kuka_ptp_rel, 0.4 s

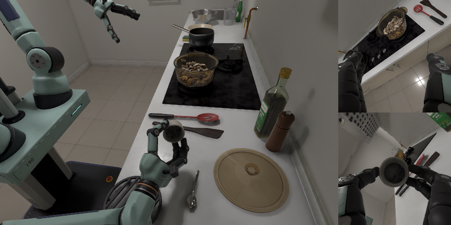R joints 38 68 41 81 27 68 -2, 710 -68 134, 18 98 9, 52 -2 -85, 62, tips 0 -45 176, 15 42 173, -15 36 164. L joints 11 -34 -27 130 -3 38 -7, 369 503 309, 74 0 -67, -37 -83 -41, 152, tips 0 92 177, 15 -91 178, -15 -91 178. Torso joints 523. Camera 807 -479 581, -18 74 -64, 98 19 -6

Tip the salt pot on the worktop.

R: GRIP(46.8)
